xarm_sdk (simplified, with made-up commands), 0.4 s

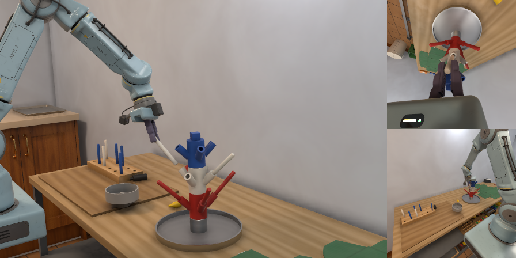R 507 -137 263, 6 -37 -93, 80 57 -18, 10. Base. Camera -105 -1153 521, 58 79 -20, 80 -60 -3
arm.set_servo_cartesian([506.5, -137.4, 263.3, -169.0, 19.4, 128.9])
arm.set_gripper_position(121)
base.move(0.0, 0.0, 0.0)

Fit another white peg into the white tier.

arm.set_servo_cartesian([509.3, -140.8, 259.4, -169.1, 19.5, 128.9])
arm.set_gripper_position(5)
